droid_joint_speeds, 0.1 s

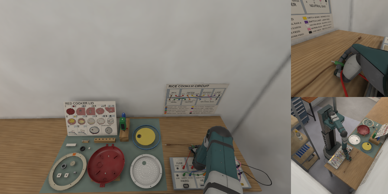R joints 18 92 89 -56 58, 602 -141 -2, 61 34 -72, 48 -88 0, 0, tips 17 35 106, 19 55 108, 6 45 63. Torso joints 856. Base. Camera 23 182 1015, 74 8 -66, 10 -99 0

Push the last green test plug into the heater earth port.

[-0.01, -0.16, 0.21, -0.05, -0.10, 1.00, 0.000, 0.000, 0.000, 0.000, 0.000, 0.000, 0.000, 0.000, 0.000, 0.001, 0.000, 0.000, 0.00]
